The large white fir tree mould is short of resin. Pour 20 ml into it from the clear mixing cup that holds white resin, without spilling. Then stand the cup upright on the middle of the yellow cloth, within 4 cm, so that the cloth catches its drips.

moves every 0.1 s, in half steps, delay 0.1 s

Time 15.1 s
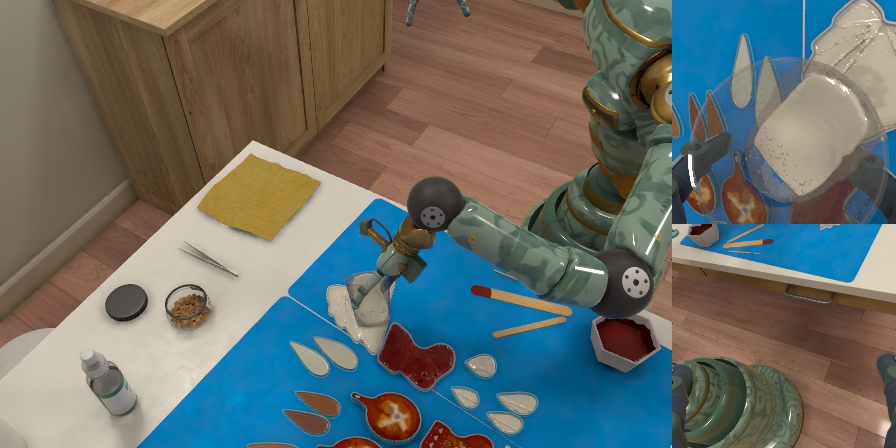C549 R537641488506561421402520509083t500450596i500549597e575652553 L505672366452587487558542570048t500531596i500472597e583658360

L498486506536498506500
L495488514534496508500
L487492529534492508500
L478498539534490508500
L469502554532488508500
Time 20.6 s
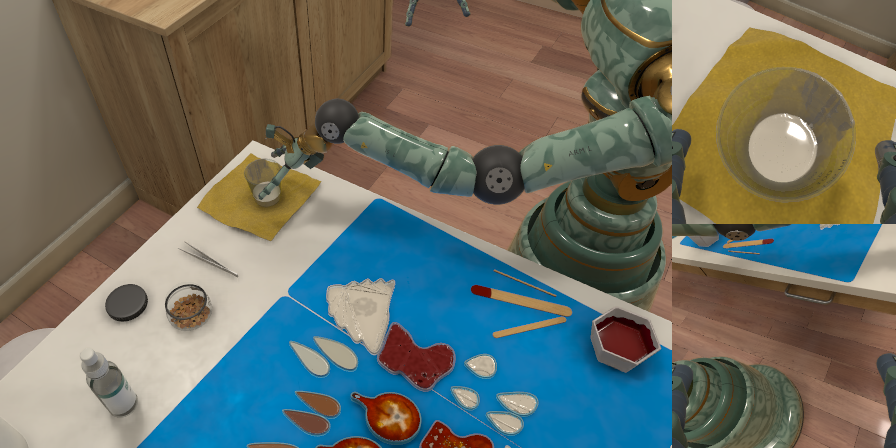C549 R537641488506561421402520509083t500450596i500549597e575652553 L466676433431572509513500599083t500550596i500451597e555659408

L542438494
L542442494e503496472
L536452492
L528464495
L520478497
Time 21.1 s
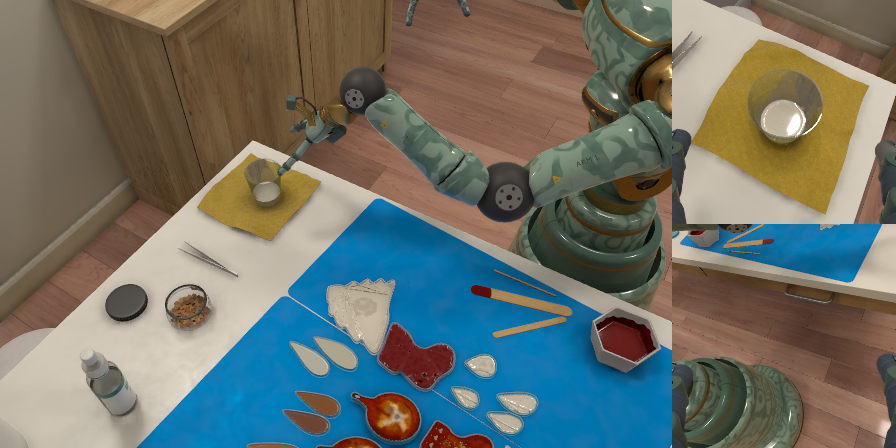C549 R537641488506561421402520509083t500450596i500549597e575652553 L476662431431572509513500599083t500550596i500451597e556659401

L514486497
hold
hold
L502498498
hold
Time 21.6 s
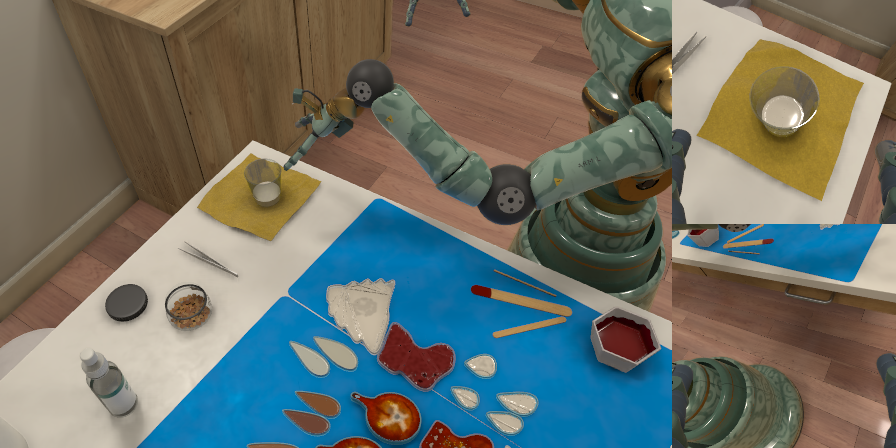C549 R537641488506561421402520509083t500450596i500549597e575652553 L477661431431572509513500599083t500550596i500451597e556660400

hold
hold
L500498500
hold
hold
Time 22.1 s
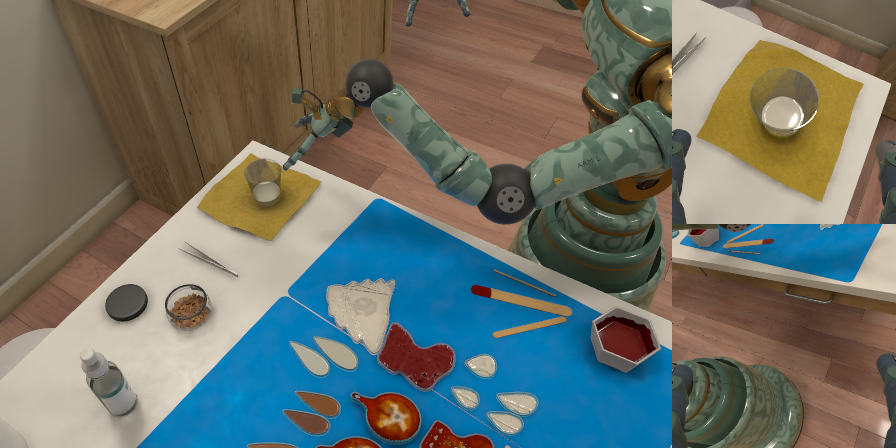C549 R537641488506561421402520509083t500450596i500549597e575652553 L477661431431572509513500599083t500550596i500451597e556659401

hold
hold
hold
hold
hold
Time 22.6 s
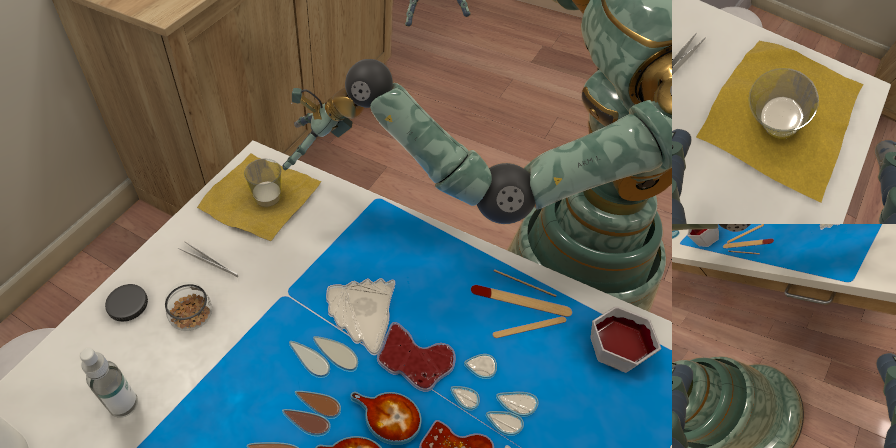C549 R537641488506561421402520509083t500450596i500549597e575652553 L477661431431572509513500599083t500550596i500451597e556659401

hold
hold
hold
hold
hold
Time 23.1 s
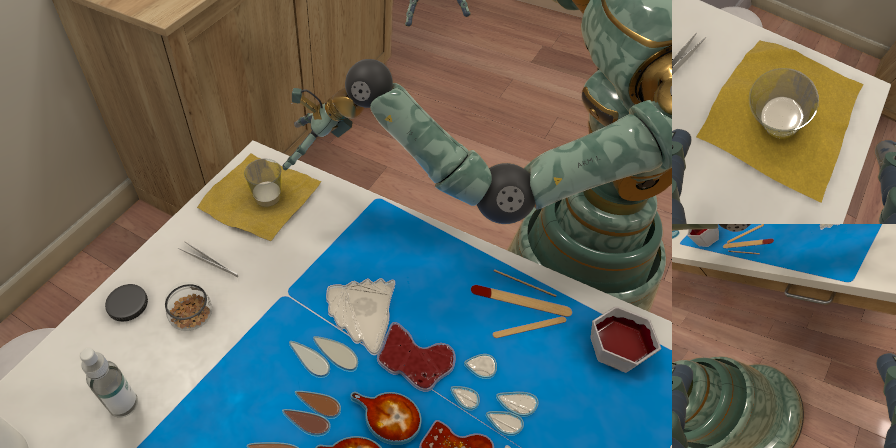C549 R537641488506561421402520509083t500450596i500549597e575652553 L477661431431572509513500599083t500550596i500451597e556659401

hold
hold
hold
hold
hold
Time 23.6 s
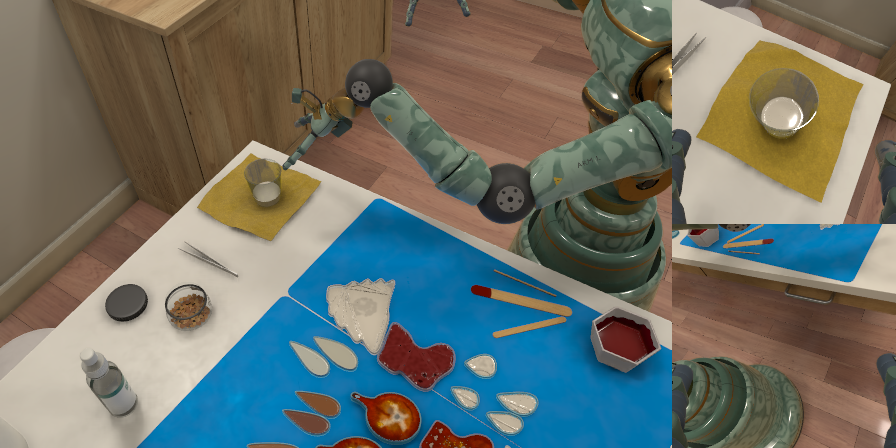C549 R537641488506561421402520509083t500450596i500549597e575652553 L477661431431572509513500599083t500550597i500451597e556659401

hold
hold
hold
hold
hold
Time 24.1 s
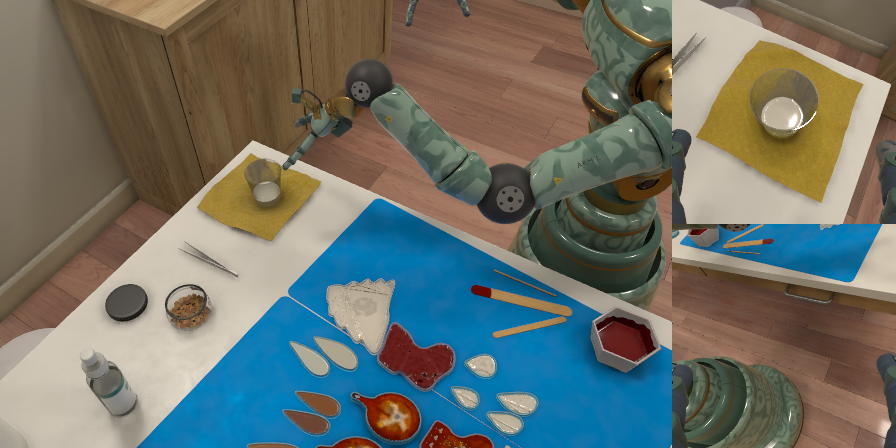C549 R537641488506561421402520509083t500450596i500549597e575652553 L477661431431572509513500599083t500550597i500451597e556659401

hold
hold
hold
hold
hold
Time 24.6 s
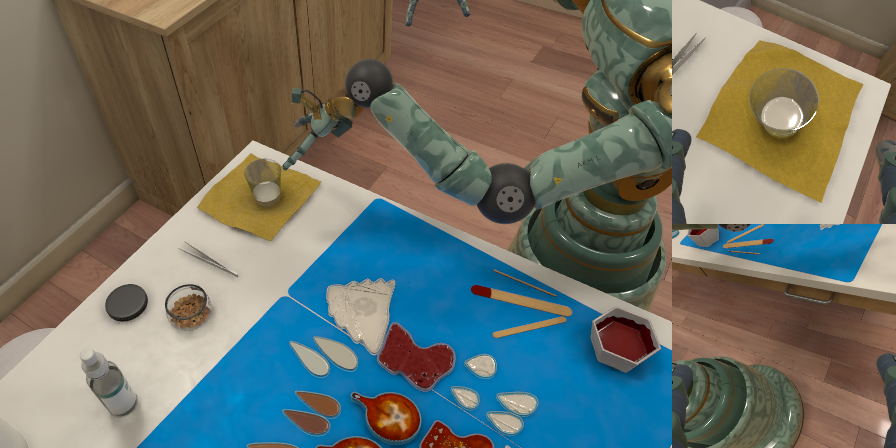C549 R537641488506561421402520509083t500450596i500549597e575652553 L477661431431572509513500599083t500550596i500451597e556659401

hold
hold
hold
hold
hold
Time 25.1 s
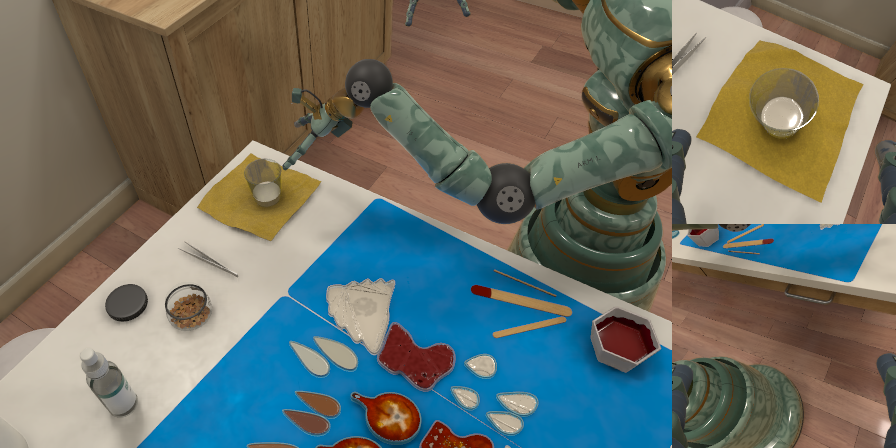C549 R537641488506561421402520509083t500450596i500549597e575652553 L477661431431572509513500599083t500550596i500451597e556659401

done
